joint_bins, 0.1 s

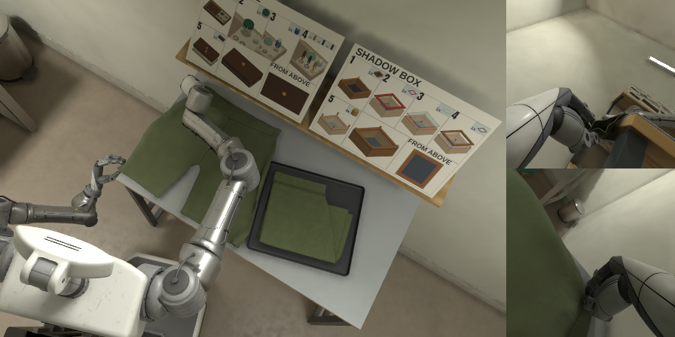R joints 75 27 -96 64 47 -27 15, 849 -59 821, 42 -28 -86, 51 86 -3, 2, tips 18 47 130, 24 63 134, 6 68 134, -11 66 132. L joints 19 39 -81 84 68 77 36, 510 153 746, 48 -86 18, -68 -49 -54, 7, tips 17 -38 135, 25 -62 135, 7 -62 136, -11 -62 132. Torso joints 706. Base. Camera 42 -335 2322, 34 0 -94, 22 -97 8

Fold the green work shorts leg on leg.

128 128 128 128 128 128 128 1 129 129 127 128 127 127 128 126 127 128 127 128 128 128 128 128 128 128 128 0 128 127 128 128 130 128 128 130 128 128 129 128 128 128 128 128
